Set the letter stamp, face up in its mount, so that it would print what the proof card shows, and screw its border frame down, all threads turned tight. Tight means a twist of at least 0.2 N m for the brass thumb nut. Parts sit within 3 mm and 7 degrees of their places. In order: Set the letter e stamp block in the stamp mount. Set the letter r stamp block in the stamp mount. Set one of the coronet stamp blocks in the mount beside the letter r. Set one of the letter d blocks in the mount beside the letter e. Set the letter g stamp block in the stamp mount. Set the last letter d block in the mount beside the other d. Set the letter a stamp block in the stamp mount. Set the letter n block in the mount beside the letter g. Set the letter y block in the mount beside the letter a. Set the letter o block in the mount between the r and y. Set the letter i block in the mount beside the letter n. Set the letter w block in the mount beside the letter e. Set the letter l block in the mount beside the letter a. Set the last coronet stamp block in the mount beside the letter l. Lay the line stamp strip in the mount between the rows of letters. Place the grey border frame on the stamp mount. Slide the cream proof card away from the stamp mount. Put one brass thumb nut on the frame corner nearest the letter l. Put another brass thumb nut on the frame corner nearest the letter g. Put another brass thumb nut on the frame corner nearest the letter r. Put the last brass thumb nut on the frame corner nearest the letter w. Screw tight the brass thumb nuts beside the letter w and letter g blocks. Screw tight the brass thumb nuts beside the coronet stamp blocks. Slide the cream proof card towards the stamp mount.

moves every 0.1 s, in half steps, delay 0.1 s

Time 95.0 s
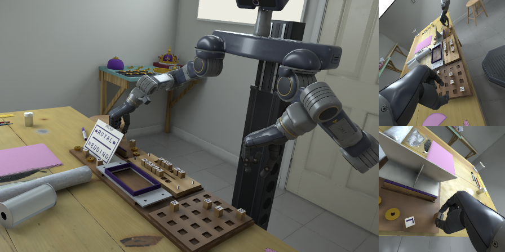C518 R439616562500600500408500462005t515532624i516560626m507544570r490540562l479539556e486571648 L552584435500600500587500450014t515473624i515433626m507456574r490460566l479461559e629571454

R512448492t500506498i501493498m500500497r500500497l500501498e476474496
R527456470500496500500t500505499i501495499m500500497r500501498l500501498e467484482
R547468449500492500500t500504499e453492466
R562482434500490500500m499500500r500502500
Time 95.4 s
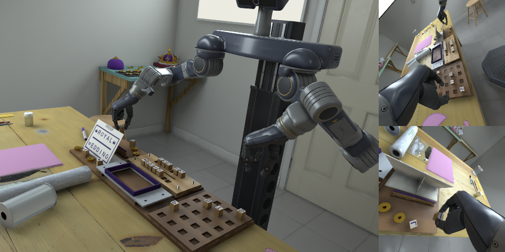C518 R445607556500600500409500459006t515531625i516560626m507544567r490540560l478540554e478567645 L552584435500600500587500450014t515473624i515433626m507456574r490460566l479461559e629571454

R570494425500488500500t501504499i501496499r500501501l501500501
R574500421500488500500t501503499i500497499m500500502
R574500423500488500500m500500502r500500502l500499502e441514407
R574498421500488500500t500502499i500498499m500500503r500499502l500499502e443510397
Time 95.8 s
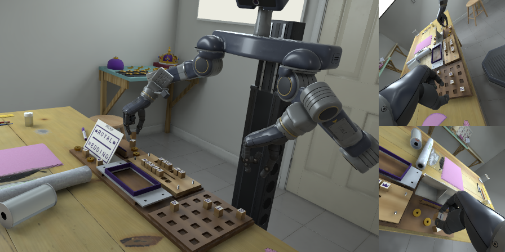C518 R460606539500600500413500451006t515530624i516560626m506544568r490541561l479540555e466571628 L552584435500600500587500450014t515473624i515433626m507456574r490460566l479461559e629571454

R574500421500488500500t500505499i500496499e453512386
R574500421500488500500t501508498i501493498m500500501e464514380
R574500423500488500500i501492498m500500498r500501498l500501498e477512376
R576500422498486500500t501508498m500500497r500500497l501501498e489510376
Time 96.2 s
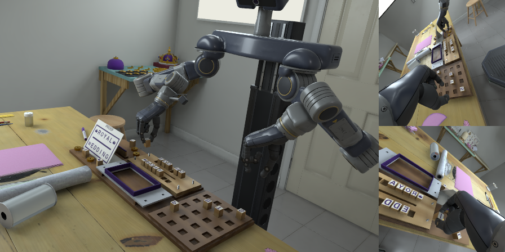C518 R476606522500600501418500443005t515531624i515560626m506544570r490541562l478539556e457573601 L552584435500600500587500450014t515473624i515433626m507456574r490460566l479461559e629571454

R574498421498486500500m500500497r500500497l501501498e498506380
R574498423500488500500m500500497r500501498l500501498e508502380
R572500425500488500500r500501498e517498387
R561504437498490500500t500507499i501493498m500501498e523500413
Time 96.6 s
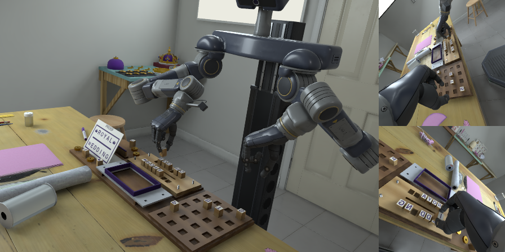C518 R492606504500600501423500436005t515531624i516560626m506544566r490542559l478541553e459574575 L553584435500600500587500450014t515473624i515433626m507456574r490460566l479461559e629571454

R547508453498492500500e520502441
R526520476t500506499i501494498e513506474
R509528493t501505499i501495499m500499501r500500501l501500501
R500528500t501504499i501496499m500499502r500500502l501499501
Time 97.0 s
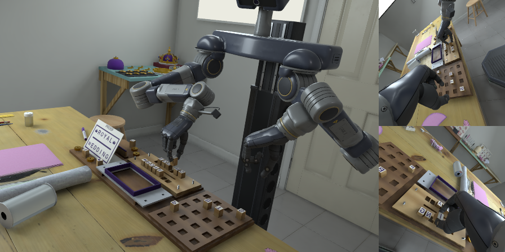C518 R499610497500600500426500433006t515531625i516560626m506545565r490542558l478541553e462575567 L553584435500600500587500450014t515473624i515433626m507456574r490460566l479461559e629571454

R499524504t500503499i500497499m500499503l501499502
R500512502i500497499m500500503r500500503l500499502
Rt500503499m500500503r500499503l500499503
Rt500502499i500497499m500500503
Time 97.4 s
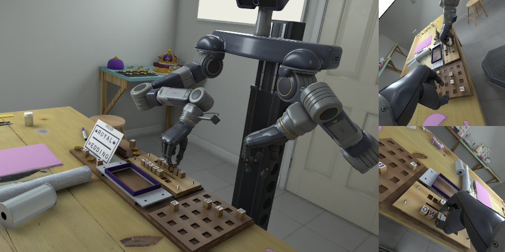C518 R499614497500600500426500433006t515530625i515560626m506544569r490541562l479539556e463577568 L553584435500600500587500450014t515473624i515433626m507456574r490460566l479461559e629571454

Rt500503499
R501500504t501506499i501495499
R501504504497502506500t501509498i501493498m500500498r500501498l500501499
R502508502492502509500i501492498m500500497l500501498
R502508502495502505500m500500497r500500497
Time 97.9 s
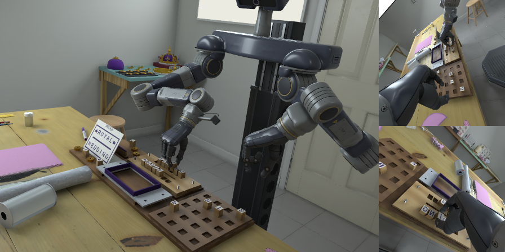C518 R499614497497600498425497434005t515531624i516560626m507544570r490541562l479540556e463577568 L553584435500600500587500450014t515473624i515433626m507456574r490460566l479461559e629571454

R500508502t500506499i501493498m500500497r499501497l500501498
R500510502t500505499i501494498r499501498
R500510502i501495499m500500499r499500500
R500506502t501504499i501497499m500500501r500499502l501499501
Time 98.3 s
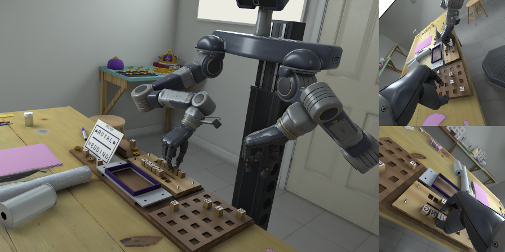C518 R499617497496600497425495434006t515531625i516559626m507544567r490542559l478541554e463578569 L553584435500600500587500450014t515473624i515433626m507456574r490460566l479461559e629571454

Rm500500503l501499502
Rt501503499i500497499r500500503
Rm500500503l500499502
Rt500504499i500496499r500500502
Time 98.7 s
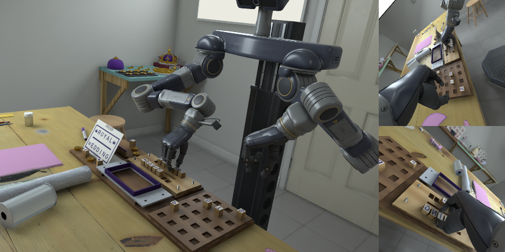C518 R499617497496600497425495434006t515530625i516560626m507544569r490541562l479540556e464578569 L553584435500600500587500450014t515473624i515433626m507456574r490460566l479461559e629571454

Rt501507498i501494498m499500500r501500500
Rt501506499i501495499m500500499r500500499l500500499
R499502504t500502500i500499500r500500499l500500499
Rt500499500i500501500m501500500r499500500
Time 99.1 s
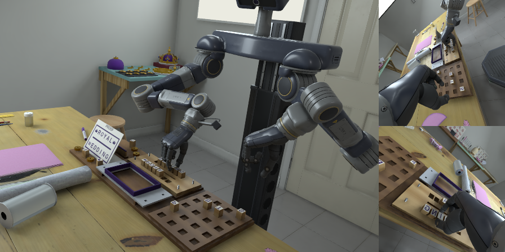C518 R499617497496600497425495434006t515531624i516560626m506544570r490541562l478539556e463578569 L553584435500600500587500450014t515473624i515433626m507456574r490460566l479461559e629571454

R502498502t500497500i499502500
R502494502t500496500i499504500
R500482502t500495500i499505500
R496468501498502500500t500498500i500505500m499500502r500500502l501500502e493484493
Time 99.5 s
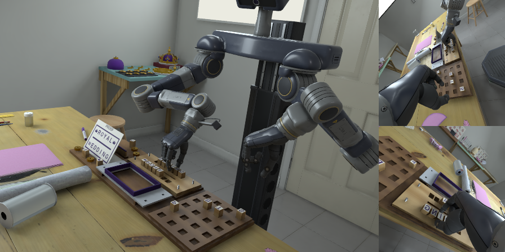C518 R499616497496600497425495434012t515527625i515564626m507544570r489541562l478539556e463578568 L553584435500600500587500450014t515473624i515433626m507456574r490460566l479461559e629571454

R475456502498516500500t500501500
R447450501498532498500m499500502
R423456501497546495500t500501500i500500499m500500502r500500502l500500502
R405466500495556495500m500500502e493492505
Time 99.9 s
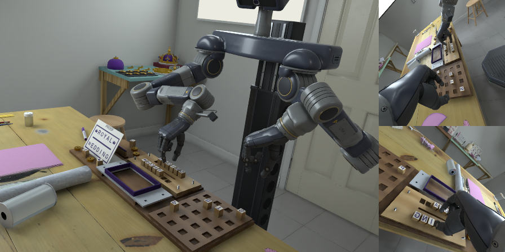C518 R491607497497600496415495448013t515527625i515567626m506544572r490541564l479539558e462575568 L553584435500600500587500450014t515473624i515433626m507456574r490460566l479461559e629571454

R394482500495564495500e495494505
R392494500493566495500r500499501e497498504
R394498500492566497500e500500498
R394498502492564499500e501496492
